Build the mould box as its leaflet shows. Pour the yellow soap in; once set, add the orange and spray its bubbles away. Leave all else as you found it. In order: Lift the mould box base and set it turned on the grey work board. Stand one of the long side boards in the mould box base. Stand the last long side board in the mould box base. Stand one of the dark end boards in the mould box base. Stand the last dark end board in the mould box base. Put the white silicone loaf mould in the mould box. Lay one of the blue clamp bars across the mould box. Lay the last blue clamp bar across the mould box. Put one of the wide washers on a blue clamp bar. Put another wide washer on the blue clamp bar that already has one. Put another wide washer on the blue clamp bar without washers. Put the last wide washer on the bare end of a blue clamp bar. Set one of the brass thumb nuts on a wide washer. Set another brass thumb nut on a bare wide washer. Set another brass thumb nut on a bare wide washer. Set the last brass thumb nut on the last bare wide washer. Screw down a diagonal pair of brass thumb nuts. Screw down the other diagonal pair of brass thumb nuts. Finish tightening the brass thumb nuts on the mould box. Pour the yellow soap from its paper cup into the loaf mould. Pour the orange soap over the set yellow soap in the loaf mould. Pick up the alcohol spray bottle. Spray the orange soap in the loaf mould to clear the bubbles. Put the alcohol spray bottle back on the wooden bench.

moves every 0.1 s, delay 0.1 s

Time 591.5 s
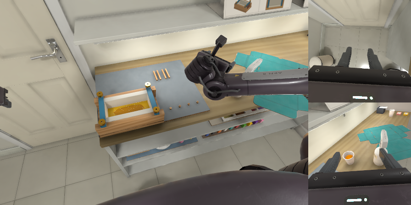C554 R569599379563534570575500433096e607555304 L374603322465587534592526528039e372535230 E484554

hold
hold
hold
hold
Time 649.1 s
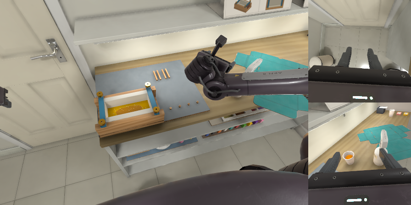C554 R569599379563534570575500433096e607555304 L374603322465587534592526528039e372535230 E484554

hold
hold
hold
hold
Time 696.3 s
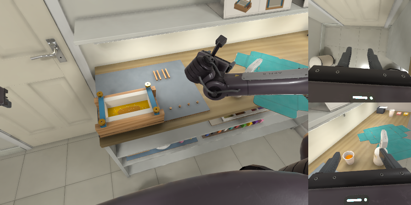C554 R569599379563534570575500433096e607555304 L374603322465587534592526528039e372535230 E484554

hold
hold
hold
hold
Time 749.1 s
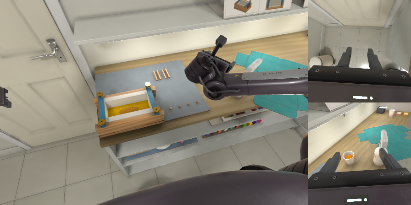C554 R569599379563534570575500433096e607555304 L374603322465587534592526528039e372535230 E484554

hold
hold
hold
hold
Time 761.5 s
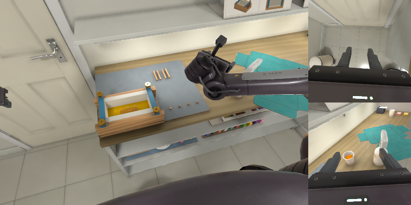C554 R569599379563534570575500433096e607555304 L374603322465587534592526528039e372535230 E484554

hold
hold
hold
hold
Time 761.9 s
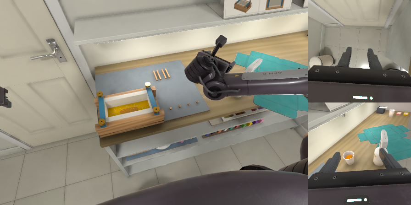C554 R569599379563534570575500433096e607555304 L374603322465587534592526528039e372535230 E484554

hold
hold
hold
hold
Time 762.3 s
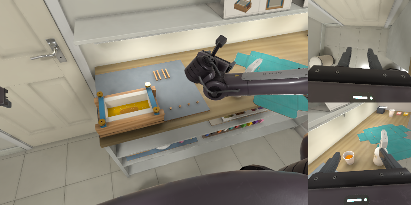C554 R569599379563534570575500433096e607555304 L374603322465587534592526528039e372535230 E484554

hold
hold
hold
hold
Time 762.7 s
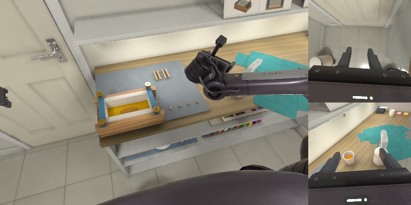C554 R569599379563534570575500433096e607555304 L374603322465587534592526528039e372535230 E484554

hold
hold
hold
hold
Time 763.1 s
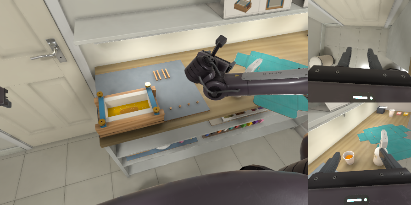C554 R569599379563534570575500433096e607555304 L374603322465587534592526528039e372535230 E484554

hold
hold
hold
hold
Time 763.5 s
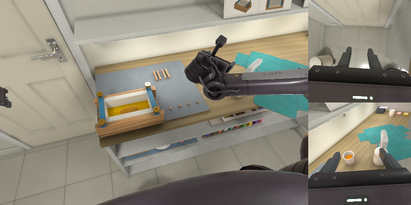C554 R569599379563534570575500433096e607555304 L374603322465587534592526528039e372535230 E484554

hold
hold
hold
hold
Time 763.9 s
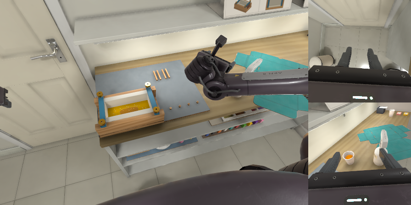C554 R569599379563534570575500433096e607555304 L374603322465587534592526528039e372535230 E484554

hold
hold
hold
hold
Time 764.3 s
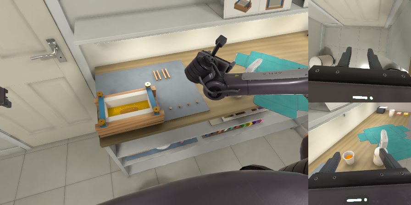C554 R569599379563534570575500433096e607555304 L374603322465587534592526528039e372535230 E484554

hold
hold
hold
hold
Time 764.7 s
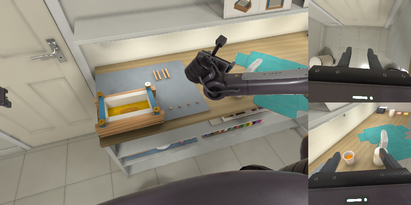C554 R569599379563534570575500433096e607555304 L374603322465587534592526528039e372535230 E484554

hold
hold
hold
hold
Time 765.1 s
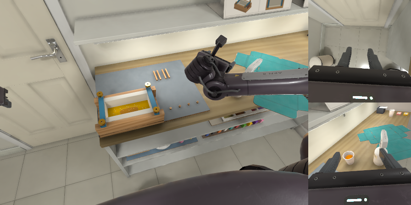C554 R569599379563534570575500433096e607555304 L374603322465587534592526528039e372535230 E484554

hold
hold
hold
hold
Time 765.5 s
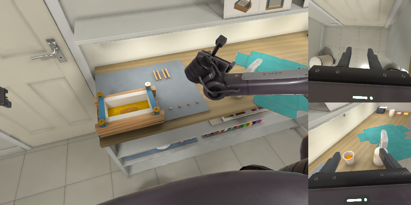C554 R569599379563534570575500433096e607555304 L374603322465587534592526528039e372535230 E484554

hold
hold
hold
hold
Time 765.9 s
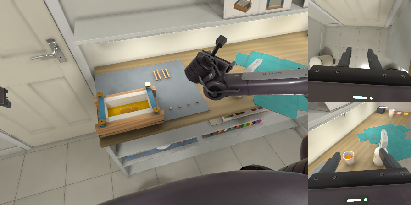C554 R569599379563534570575500433096e607555304 L374603322465587534592526528039e372535230 E484554

hold
hold
hold
hold
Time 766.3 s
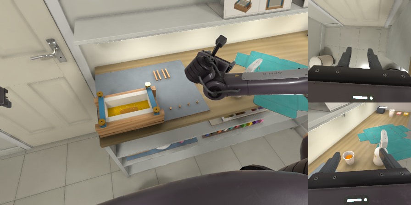C554 R569599379563534570575500433096e607555304 L374603322465587534592526528039e372535230 E484554

hold
hold
hold
hold
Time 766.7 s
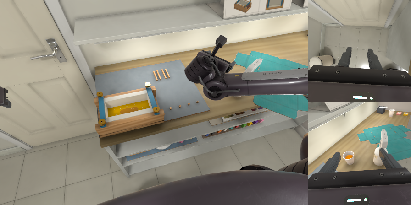C554 R569599379563534570575500433096e607555304 L374603322465587534592526528039e372535230 E484554

hold
hold
hold
hold
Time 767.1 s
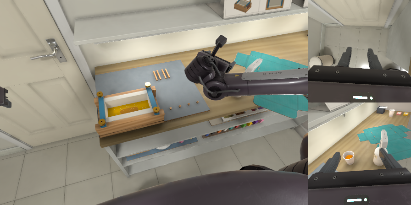C554 R569599379563534570575500433096e607555304 L374603322465587534592526528039e372535230 E484554

hold
hold
hold
hold
